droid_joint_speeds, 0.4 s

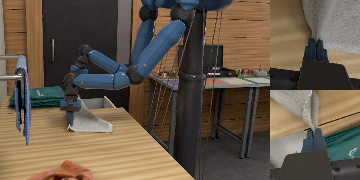R joints 6 6 114 1 -103 -95, 515 -259 963, 29 -1 -96, 96 -1 29, 5. L joints -22 29 60 -1 -87 -88, 575 23 838, 3 0 -100, -94 33 -3, 5. Torso joints 742. Base. Camera 768 1541 1384, -32 -92 -23, -95 32 4

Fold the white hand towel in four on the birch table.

[-0.15, -0.02, 0.08, -0.04, 0.00, 0.14, 1.00, 0.07, -0.38, 0.94, -0.07, -0.32, 0.14, 1.00, 0.000, 0.000, 0.000, 0.000]
